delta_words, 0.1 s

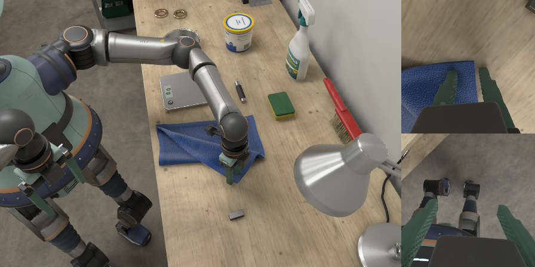R -334 652 349, 0 100 0, -56 0 -83, 80. L 40 875 511, 1 100 0, -62 1 -79, 29. Camera 889, -5 79 61, 100 6 0

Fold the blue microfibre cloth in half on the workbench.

R right 2 tipaway 0 L right 5 down 5 away 6 tipleft 1 close 29
